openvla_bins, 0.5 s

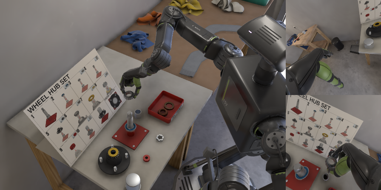R -59 -8 1167, -15 84 52, -87 -36 34, 24, tips 15 20 124, 15 73 125, 7 45 63, -10 43 56, -22 41 51. L 95 334 739, 0 69 72, 99 -11 11, 96, tips 15 12 123, 21 -106 124, 4 -106 125, -13 -107 122, -28 -104 102. Base. Camera 989, 0 -69 -72

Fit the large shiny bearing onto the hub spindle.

134 172 62 127 119 119 24 128 128 128 128 128 128 128 128 128 128 128 128 128 128 128 128 129 128 128 128 128 255 128 128 128 128 128 128 128 128 128 128 128 128 128 128 128 128 128 128
